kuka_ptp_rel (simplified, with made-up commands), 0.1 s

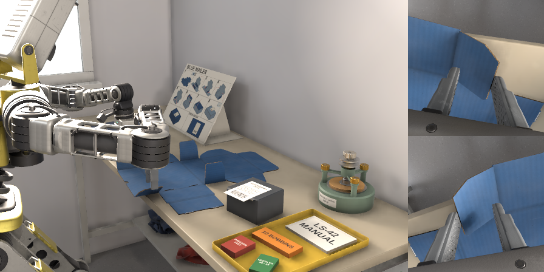R joints 85 42 -89 119 -94 87 -103, 368 -120 58, 0 5 -100, 1 100 5, 41. L joints 62 50 -62 121 79 -101 65, 370 184 58, 0 -5 -100, -1 100 -5, 41. Torso joints 336. Base. Camera -1 -1356 612, 38 87 -31, 92 -40 0

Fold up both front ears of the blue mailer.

R: PTP_REL {A1 0.16, A2 -1.31, A3 0.81, A4 -0.67, A5 0.76, A6 -0.19, A7 0.54}
R: GRIP(40.5)
L: PTP_REL {A1 0.45, A2 -1.53, A3 0.33, A4 -0.21, A5 0.49, A6 -0.05, A7 1.16}
L: GRIP(40.3)
